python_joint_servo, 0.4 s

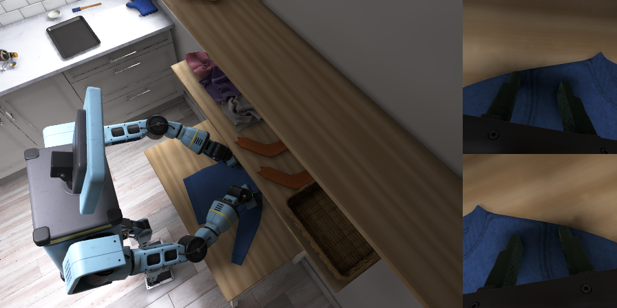R joints 72 9 -59 51 28 -59 43, 693 -125 821, 54 -1 -84, -3 -100 -1, 44. L joints 94 7 -115 45 -112 40 -123, 703 117 820, 54 -1 -84, -3 -100 -1, 44. Torso joints 478. Base. Camera 366 -588 2236, 19 46 -87, 91 -40 -1
right.servo_j([1.255, 0.153, -1.038, 0.890, 0.484, -1.036, 0.751])
right.gripper.move(0.044)
left.servo_j([1.635, 0.127, -2.003, 0.793, -1.949, 0.692, -2.149])
left.gripper.move(0.044)
torso.move(0.478)
base.move(0.000, 0.000, 0.000)

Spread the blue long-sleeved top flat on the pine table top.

right.servo_j([1.253, 0.148, -1.039, 0.876, 0.481, -1.025, 0.749])
left.servo_j([1.627, 0.120, -2.002, 0.777, -1.948, 0.685, -2.155])
